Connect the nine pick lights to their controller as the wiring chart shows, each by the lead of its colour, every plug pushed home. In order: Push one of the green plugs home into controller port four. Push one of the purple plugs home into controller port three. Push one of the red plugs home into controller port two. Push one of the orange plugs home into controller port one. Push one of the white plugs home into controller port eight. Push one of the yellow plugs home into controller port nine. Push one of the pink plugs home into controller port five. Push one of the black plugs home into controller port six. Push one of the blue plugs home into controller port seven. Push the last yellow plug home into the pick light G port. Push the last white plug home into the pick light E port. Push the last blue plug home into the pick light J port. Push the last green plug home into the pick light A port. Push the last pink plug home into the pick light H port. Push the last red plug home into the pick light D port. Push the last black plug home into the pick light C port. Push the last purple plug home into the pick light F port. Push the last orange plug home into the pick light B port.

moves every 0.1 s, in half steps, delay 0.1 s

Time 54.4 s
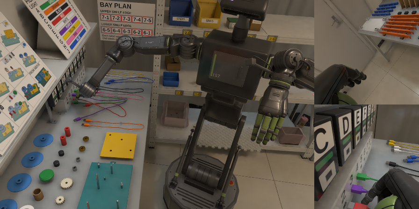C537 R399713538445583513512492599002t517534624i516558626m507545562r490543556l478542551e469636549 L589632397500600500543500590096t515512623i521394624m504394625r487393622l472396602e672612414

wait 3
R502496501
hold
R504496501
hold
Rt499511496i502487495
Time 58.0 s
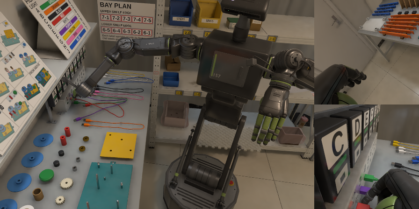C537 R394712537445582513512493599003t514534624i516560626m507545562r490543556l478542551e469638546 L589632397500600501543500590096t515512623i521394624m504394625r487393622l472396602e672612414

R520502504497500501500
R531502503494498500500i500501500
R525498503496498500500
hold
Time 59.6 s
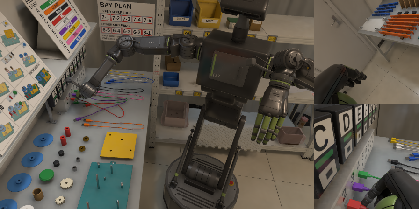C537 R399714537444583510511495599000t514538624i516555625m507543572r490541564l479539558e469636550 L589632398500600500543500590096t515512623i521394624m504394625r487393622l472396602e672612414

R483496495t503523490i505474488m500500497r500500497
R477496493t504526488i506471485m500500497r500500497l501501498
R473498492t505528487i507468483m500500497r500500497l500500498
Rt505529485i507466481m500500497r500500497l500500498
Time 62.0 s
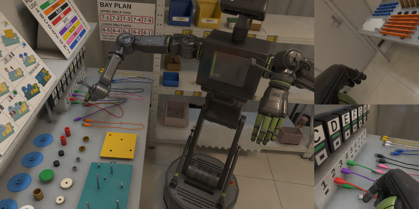C537 R417705517444583505506498600011t515528624i515565625m506543574r490540566l478539559e469634552 L589632397500600501543500590096t515512623i521394624m504394625r487393622l472396602e672612414

R546514437498496499500
R541524445498496499500
R531530460
R521528474498498499500
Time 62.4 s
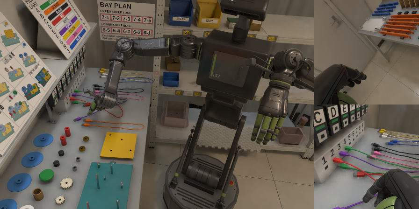C537 R426710504444583502503499600011t515528624i515565625m506543574r490540566l478539559e468636541 L589632397500600500543500590096t515512623i521394624m504394625r487393622l472396602e672612414

R511518489
hold
hold
hold
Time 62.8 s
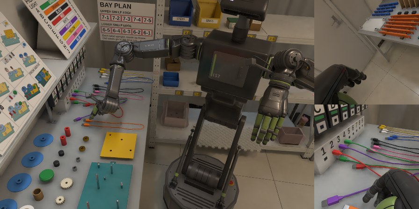C537 R428713501444583502503500600011t515528624i515565625m506543574r490540566l478539559e468638538 L589632398500600500543500590096t515512623i521394624m504394625r487393622l472396602e672612414

R493504506499486502500
R486512509499472504500
R485520511499468504500
R487522510499472502500
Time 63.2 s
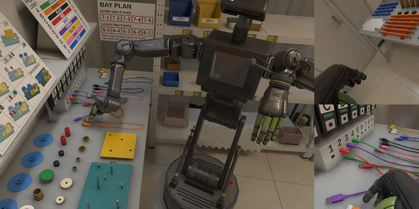C537 R425716502443582494489500599011t515528624i515565625m506543574r490540566l478539559e468638541 L589632397500600501543500590096t515512623i521394624m504394625r487393622l472396602e672612414

R493524506499484502500
R499526502t500504500i500497500
R503516499
R502506501t500504500i500496500
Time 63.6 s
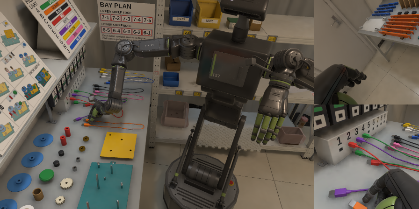C537 R423721503443582488479500598008t516530624i516564625m506543574r490540566l478539559e469639543 L589632398500600500543500590096t515512623i521394624m504394625r487393622l472396602e672612414

Rt499504500i500496500
R502502501t499504500i500496500
Rt499504500i500495500
Rt499504499i500496499
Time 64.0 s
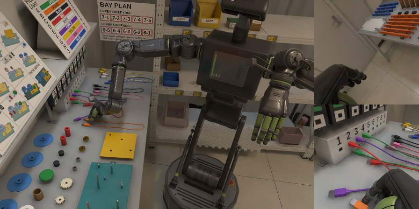C537 R424721503443581488479500598004t516533625i516561626m506543574r490540566l478539559e469640542 L589632398500600500543500590096t515512623i521394624m504394625r487393622l472396602e672612414

Rt500514495i502486495m500500498r500500498l501500498
R503502499t502523490i504477490m500500497r500500497
R502498501t502525489i505476489m500500497r500500497l501500497
Rt502525489i505475488m500500497r500500497
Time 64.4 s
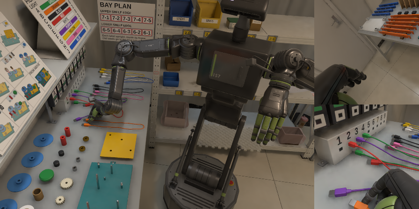C537 R423721503443581488479500598000t516536624i516559625m506544572r490540564l479539558e469640542 L589632397500600501543500590096t515512623i521394624m504394625r487393622l472396602e672612414

Rt502524490m500500497r500500497l501500498
Rt502522491i504477490m500500497r500500497l500500498
Rt502515495i503484494m500500497r500500497l500500498
Rt501510497i501488496m500500497r500500497l500500498
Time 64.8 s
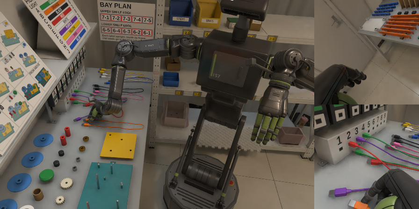C537 R423721503444582488479500598000t516536624i519559625m506544568r490540561l479539555e469640542 L589632398500600500543500590096t515512623i521394624m504394625r487393622l472396602e672612414

Rm500500497r500501497l500501498
Rt502512496i501487495m500500497
Rt502511497i501488496m500500497l500501499
R506486502m500501498r499501499l500501499
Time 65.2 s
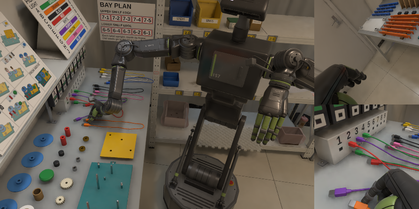C537 R423721503444582488479500598001t516536624i516559625m506544564r491541557l479540552e469640542 L589632398500600500543500590096t515512623i521394624m504394625r487393622l472396602e672612414

R509462504500504500500
R506440513500510500500
R495430528500512500500r500501499l500501499
R479434543500512500500t502514495i502486495
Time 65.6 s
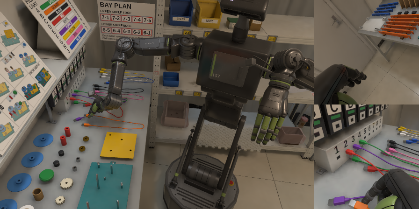C537 R424713505443582490484500599002t516535624i516559625m507545563r490541557l478541551e469637546 L589632397500600501543500590096t515512623i521394624m504394625r487393622l472396602e672612414

R460452557501514498500t502517494i503483494r500502499
R448476568501514498500t502511496i502488496
R444506571500514500500
R445524562500514500500
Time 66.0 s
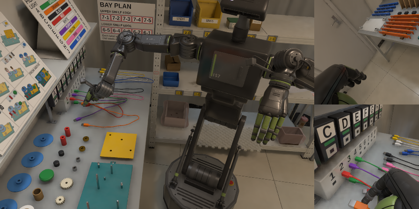C537 R415705518444583496494501600002t516535624i516559625m507545563r490543556l478542551e470633555 L589632398500600500543500590096t515512623i521394624m504394625r487393622l472396602e672612414

R446530545500510500500t502512496i502487495
R450526528t502515495i502484494
R460518514499502502500t502518494i503482493
R473510504t503520493i504480492
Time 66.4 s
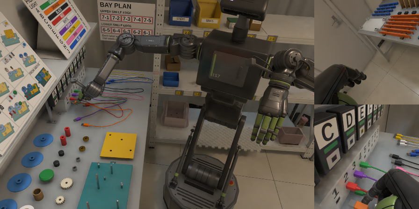C537 R403712527444583500500500600002t516535624i516559625m507545563r490543556l478542551e470635553 L589632397500600500543500590096t515512623i521394624m504394625r487393622l472396602e672612414

R489500502t503519493i504481492
Rt502511497i501488496
Rt502510497
hold
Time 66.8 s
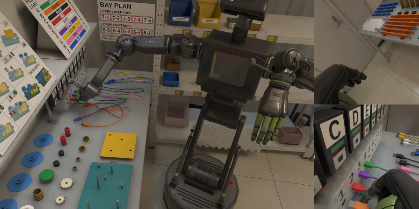C537 R400712528443582500500501600002t516535624i517559625m506545563r490543556l478542551e469636551 L589632398500600500543500590096t515512623i521394624m504394625r487393622l472396602e672612414

Ri501489496
R502498501502500501500
R500500500504496500500
R498502499507490498500
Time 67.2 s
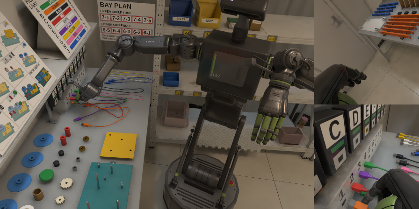C537 R400713527443582500500500600002t516535624i516559625m507545563r490543556l478542551e469636551 L589632398500600500543500590096t515512623i521394624m504394625r487393622l472396602e672612414

R494500500506492500500
R493498502e498496489
R496498500
hold
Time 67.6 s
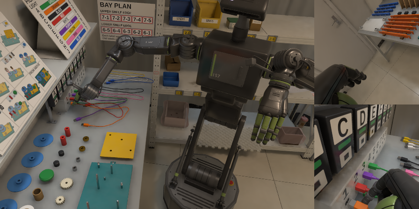C537 R398713528443582501496496600002t516535624i516559625m507545563r490543556l478542551e469636549 L589632398500600500543500590096t515512623i521394624m504394625r487393622l472396602e672612414

hold
hold
R501494503498496499500
R499492504498494499500
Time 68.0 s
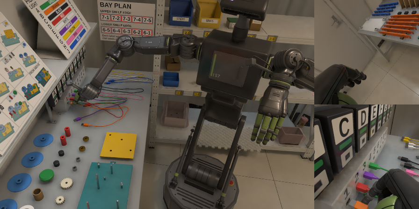C537 R398713527444583500495496600002t516535624i516559625m507545563r490543556l478542551e469636549 L589632398500600500543500590096t515512623i521394624m504394625r487393622l472396602e672612414

R495494502
R493496502
R491496501
R490496503
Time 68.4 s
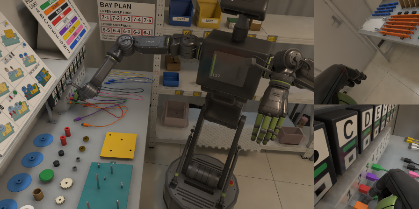C537 R396713528444583499493497600002t516535624i516559625m507545563r490543556l478542551e469635550 L589632398500600500543500590096t515512623i521394624m504394625r487393622l472396602e672612414

R493498502t503514495i502486495
Rt505517494i503483494
Rt505519493i504481492
Rt505521492i504478491
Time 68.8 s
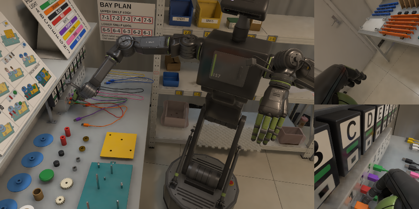C537 R395713528444583499493497600001t515536624i516559625m507545563r490543556l478542551e469636549 L589632397500600500543500590096t515512623i521394624m504394625r487393622l472396602e672612414

R497496501t505527488i504472487
R491498501t505530486i504469484
R487498501t504524490i502476489
R491498501t502508497i501492497
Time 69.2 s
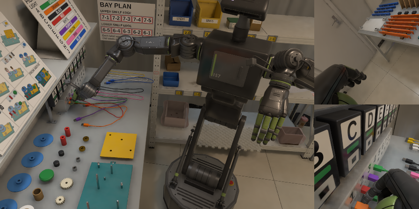C537 R395713528444583499493497600000t515536624i516559625m506545563r490543556l478542551e469636549 L589632398500600500543500590096t515512623i521394624m504394625r487393622l472396602e672612414

R497498501t502498500i501501500
R499500502t502497500i501502500
R504500501499502502500i501501500
R517500500502514501500
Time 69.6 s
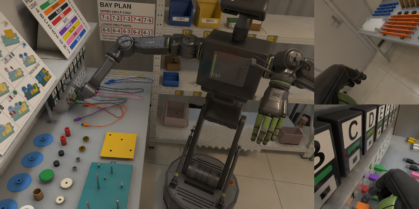C537 R394713528444583499493497600005t516534624i518562626m506545563r490543556l478542551e469636549 L589632397500600501543500590096t515512623i521394624m504394625r487393622l472396602e672612414

R527500498502526501500
R522498498502520501500
hold
Rt499499500m500500501
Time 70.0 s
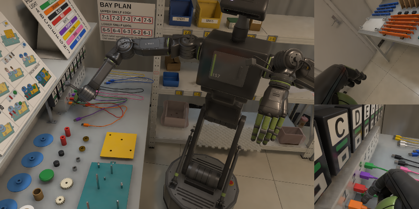C537 R398714528444582507506496600005t517533624i518562625m506545563r490543556l478542551e469637545 L589632397500600501543500590096t515512623i521394624m504394625r487393622l472396602e672612414

hold
hold
hold
Rt499503501i498496500m500499511r500497510l501497509
hold
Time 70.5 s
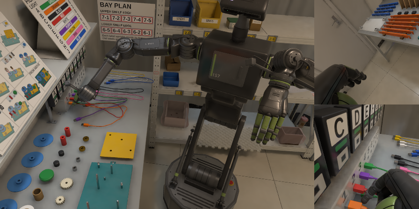C537 R398714528444583507506496600006t516532624i518562625m506545564r490543556l478542551e469637545 L589632398500600500543500590096t515512623i521394624m504394625r487393622l472396602e672612414

Rt500504500i499495500
Rt500501500i500498500
Rt501511496i502489496m500500498r500500499l500500499
Rt502518494i503483493m500500497r500500497l501500497
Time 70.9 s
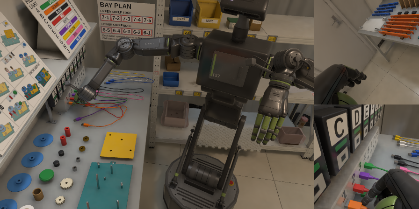C537 R398714528444583507506496600002t515534625i516559626m506544575r490540566l479539559e469637545 L589632398500600500543500590096t515512623i521394624m504394625r487393622l472396602e672612414

R496498499t502519493i503481492m500500497
R487496495t503520492i504480491m500500497r500500497l501501497
R480496492t504523490i504477489m500500497r500500497
R473496492t505525488i505473486m500500497l500500498
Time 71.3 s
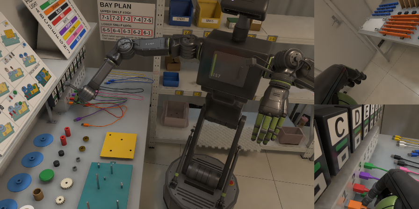C537 R398714528444583507507496600000t513539623i516556625m507544571r490540562l479539556e469638544 L589632398500600500543500590096t515512623i521394624m504394625r487393622l472396602e672612414

R475498492t505528486i506470484m500500497r500500497l500500498
Ri506469483m500500497l500500498
Rm500500497r500501497l500501498
Rt505528486m500500497l500501498
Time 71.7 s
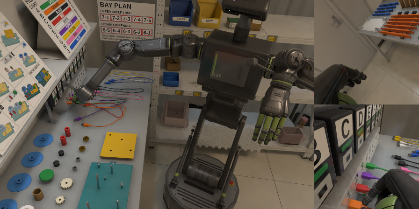C537 R397713527445583508508495600000t513541623i516557625m507544567r490540559l479540553e469639541 L590632398499600500543500590096t515512623i521394624m504394625r487393622l472396602e672612414

hold
R486500499t505525488i506471485
R492498503t503510496i503485494m500499503r500499502l501499503
R498498506t502494500i500502499m500499505r500499506l501499507
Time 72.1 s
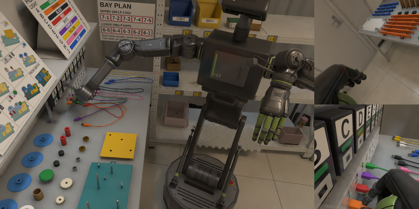C537 R397713527445583508508495600000t514541623i516557625m507544564r490541557l478541552e469639542 L590632398499600500543500590096t515512623i521394624m504394625r487393622l472396602e672612414

R500498504t501489501i499508500m499500509l500499506
R503496503t501488502i499509501
R509492504i499508501r500500502l500500502
R518482503t500497500i499502500m500500501r500500502
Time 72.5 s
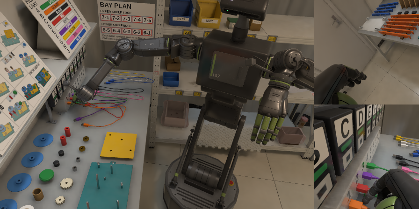C537 R396713527444583507506496600008t515531624i515563625m506544573r490540563l479539558e469638544 L589632397500600501543500590096t515512623i521394624m504394625r487393622l472396602e672612414

R523468501t500501500r500500502
R529458507500502500500i500499500r500500502
R533458519
R534468545498504499500
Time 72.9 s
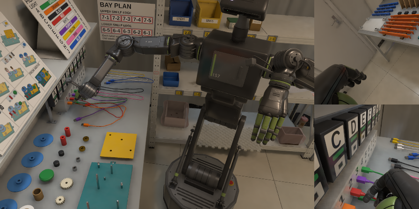C537 R401708528444583507507496600011t515528624i515565625m506544574r490540565l479539559e469635549 L589632398500600500543500590096t515512623i521394624m504394625r487393622l472396602e672612414

R533486580
R530498600500504500500
R530500604500506500500
R531500602498506499500
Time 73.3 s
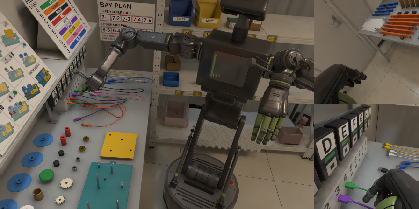C537 R408704544444583508509497599011t515529625i515565625m506544574r490540566l479539559e473630565 L589632398500600501543500590096t515512623i521394624m504394625r487393622l472396602e672612414

R532500605498506499500e537478570
R533500603e541480570
R531502602497504501500e542482562
R530502604497506501500e543480555
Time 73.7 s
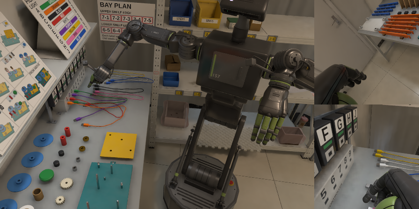C537 R414705566445583509513497599011t515529625i515565625m506544574r490540566l479539559e481625581 L589632398500600501543500590096t515512623i521394624m504394625r487393622l472396602e672613414

R531500607500506500500
R531500602498504499500
R531500602498504499500
R530504600500506500500e540486535
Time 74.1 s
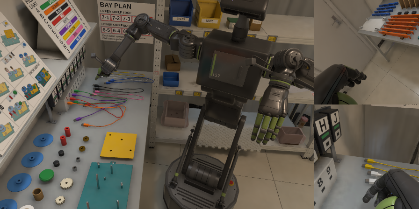C537 R420706589445583510517499599011t515529625i515565625m506544574r490540566l479539559e491620592 L589632398500600500543500590096t515512623i521394624m504394625r487393622l472396602e672612414

R526514592500506500500
R522524575
R517532550500502500500
R509526525
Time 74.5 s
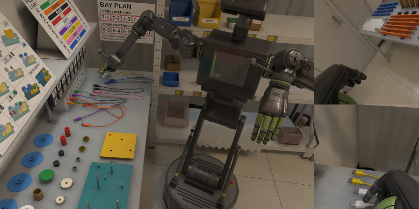C537 R426709610445583512520500598011t515529625i515565625m506544574r490540566l479539559e497618597 L589632398500600500543500590096t515512623i521394624m504394625r487393622l472396602e672612414

R503510510500502500500
hold
hold
hold
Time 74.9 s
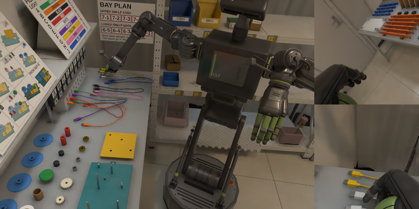C537 R427713613445583512521500598011t515529625i515565625m506544574r490540566l479539559e496619597 L589632398500600500543500590096t515512623i521394624m504394625r487393622l472396602e672612414

R503498499
R500502500
R493516506500492504500
R486530514499488508500e491520494
R489534511500490506500e487522490
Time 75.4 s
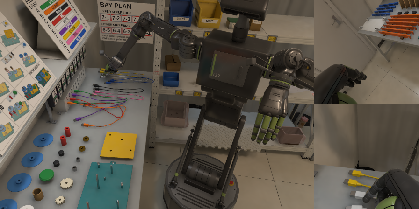C537 R426715614444582511519500598011t515529625i515565625m506544574r490540566l479539559e495620596 L589632398500600500543500590096t515512623i521394624m504394625r487393622l472396602e672612414

R497530503t500505500i500495500e484520487
R501518498e490512492
R503506499t500505500i501495500e497504497
Rt499505500i500495500
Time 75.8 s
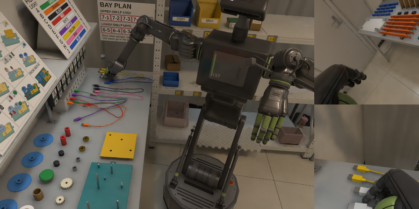C537 R424721615441580508515500599006t516532625i515562626m506544574r490540566l479539559e493624594 L589632398500600500543500590096t515512623i521394624m504394625r487393622l472396602e672613414

Rt499505500i500494500
Rt499506498i500494498
Rt500516494i502485494m500500498r500501498l500500498
R503500497t502525489i505476489m500500497r500500497
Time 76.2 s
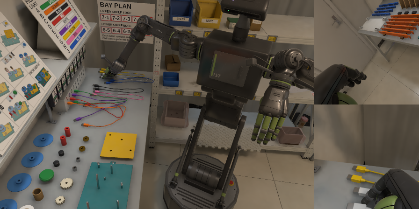C537 R424721615441580509515500599003t516534625i516559626m506544574r490540566l479539559e493624594 L589632398500600500543500590096t515512623i521394624m504394625r487393622l472396602e672612414

R510476495498502499500t502527488i505475488m500500497r500500497l501500497
R520446497i505474488m500500497r500500497
R536420501501502498500t501524490i504476489m500500497r500500497l501501498
R538412496t502526489i505474488m500500497r500500497l500500498e556448533
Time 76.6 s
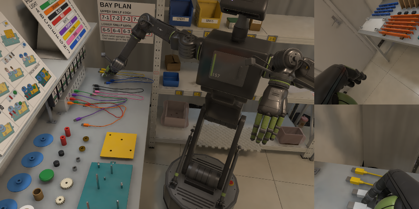C537 R426716615442581509516501599000t516536624i516559625m506544571r490540562l479539556e497620597 L589632398500600500543500590096t515512623i521394624m504394625r487393622l472396602e672612414

R502436473500502500500m500500497r500500497l500500498e522476511
R458472449m500500497r500500497l500500498e474508483
R426508437500502500500m500500497l500501498e442532462
R416526439500504500500t502519493i503480492m500500497r499501498l500501498
